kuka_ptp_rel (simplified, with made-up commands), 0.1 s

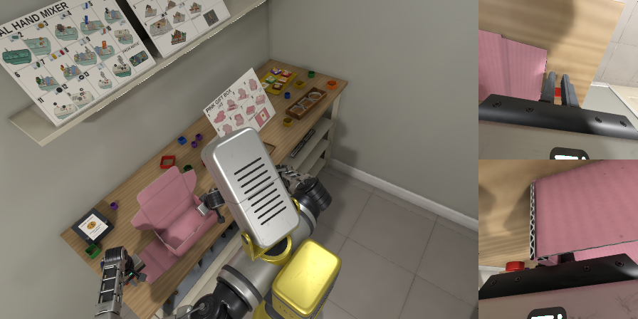R joints 45 30 -68 103 20 -80 66, 503 -104 23, 57 -1 -82, 2 100 0, 9. L joints 64 52 -77 90 72 -84 37, 469 293 31, 0 4 -100, 2 100 4, 12. Torso joints 463. Base. Camera -174 271 1133, 49 -46 -74, -76 -65 -10

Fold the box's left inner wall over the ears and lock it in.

R: GRIP(7.8)
